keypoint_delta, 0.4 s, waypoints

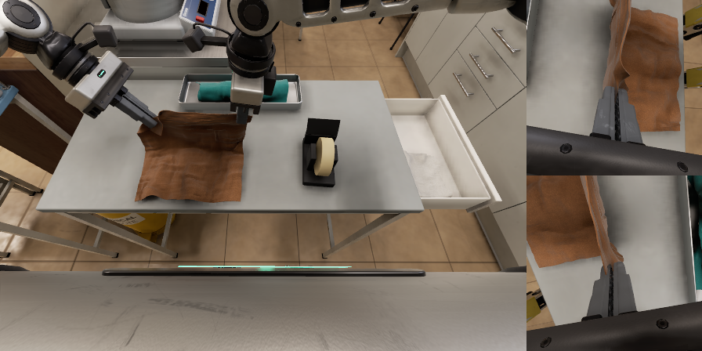R -43 334 313, -18 98 5, 1 -5 100, 2. L -235 349 316, 56 82 -13, -14 -6 -99, 2. Base. Head 0 62. Camera 1250, 0 88 47, 100 0 0

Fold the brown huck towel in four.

R494505460501499529501496519 L503499482483509493487507482 B500500500 E501500
